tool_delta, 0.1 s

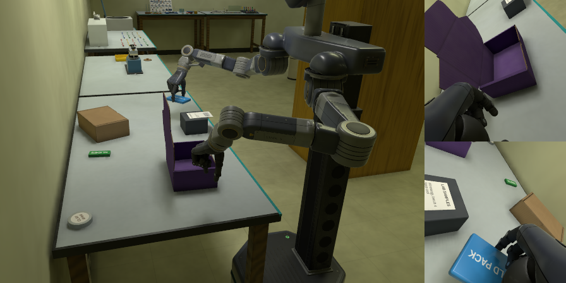R -162 564 1785, 0 100 0, -54 0 -84, 43, tips 15 7 124, 15 86 125, 7 44 66, -10 40 58, -21 40 53. L 8 540 957, 0 100 1, 54 0 -84, 24, tips 15 -20 124, 15 -75 125, 6 -43 74, -10 -40 66, -22 -39 59. Base. Camera 677, 1 41 91, 100 -2 0

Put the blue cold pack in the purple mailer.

R500500492500500500485t500516499i501485499m500500497r500501498l500501499 L500500500500500500499t500500500i500500500m500500500r500500500l500500500 B500500500
